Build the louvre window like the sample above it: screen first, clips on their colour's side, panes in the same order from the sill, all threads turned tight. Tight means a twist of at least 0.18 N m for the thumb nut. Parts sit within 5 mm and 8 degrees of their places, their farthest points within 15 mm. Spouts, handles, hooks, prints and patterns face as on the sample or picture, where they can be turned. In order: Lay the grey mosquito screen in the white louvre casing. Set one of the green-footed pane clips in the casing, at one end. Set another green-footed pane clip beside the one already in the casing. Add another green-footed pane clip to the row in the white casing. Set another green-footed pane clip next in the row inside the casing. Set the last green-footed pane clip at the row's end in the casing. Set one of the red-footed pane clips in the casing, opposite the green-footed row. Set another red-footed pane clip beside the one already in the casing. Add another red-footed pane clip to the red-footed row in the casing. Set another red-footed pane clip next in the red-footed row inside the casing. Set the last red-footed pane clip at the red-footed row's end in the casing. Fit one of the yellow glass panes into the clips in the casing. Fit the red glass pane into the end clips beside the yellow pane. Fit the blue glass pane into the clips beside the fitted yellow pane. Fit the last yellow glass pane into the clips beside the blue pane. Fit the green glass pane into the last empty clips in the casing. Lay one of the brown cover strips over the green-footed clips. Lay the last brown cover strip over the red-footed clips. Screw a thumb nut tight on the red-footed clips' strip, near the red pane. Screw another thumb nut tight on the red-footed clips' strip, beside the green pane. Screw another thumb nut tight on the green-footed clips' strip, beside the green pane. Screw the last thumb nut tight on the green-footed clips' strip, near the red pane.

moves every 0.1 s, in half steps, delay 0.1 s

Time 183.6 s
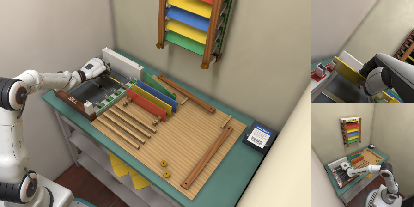C546 R430734539536581547549441564000t521556676i534576678m507576677r486557589l470556580e382644401

R495500503r500501496l500501497
Rr500501496l500501497
hold
Rr500501496l500501497
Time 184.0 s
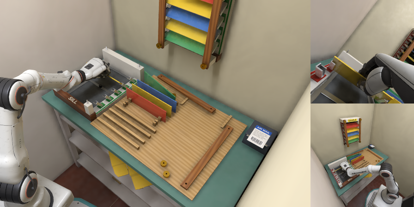C546 R430734539536581547549441564000t522556676i535576678m509576677r486558583l470557575e382644401

hold
hold
R493500505m498485492r499502498l500501499
hold
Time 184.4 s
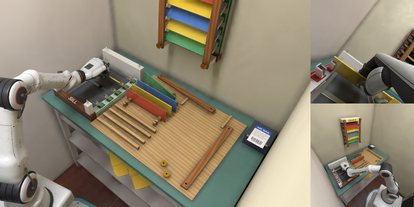C546 R430734539536581547549441564000t522556676i535576678m509575677r486559581l469558573e381644401

R493504505
R496508505
R496510505
R498512506
